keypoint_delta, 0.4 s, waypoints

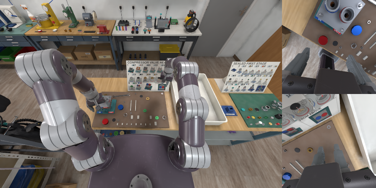R 198 680 573, -1 100 0, 96 1 -29, 26. L -284 639 336, 0 100 1, 93 0 37, 94. Base. Head 0 55. Camera 855, 0 82 57, 100 0 0

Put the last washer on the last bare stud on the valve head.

R496500501502500499502499499 L496501501501500499501501499 B500486500 E500500
